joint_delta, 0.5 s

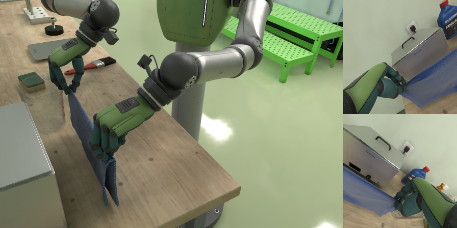R joints 85 28 -81 92 43 -104 95, 636 -160 1071, 8 -7 -99, 76 -64 10, 1, tips 16 32 124, 22 48 125, 5 47 125, -12 47 122, -28 49 109. L joints 74 7 -39 40 61 -56 -25, 809 61 1071, 21 -17 -96, -74 61 -27, 0, tips 16 -38 125, 25 -53 126, 5 -52 126, -10 -43 56, -22 -42 51. Camera 1219 337 1511, -77 -26 -58, -36 93 5

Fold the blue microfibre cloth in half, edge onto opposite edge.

R489495499528496480526499t501517495i498490495m500495497r500500500l500500500 L465537499580492486531500t501479491i497511496m500509495r500500500l500500500
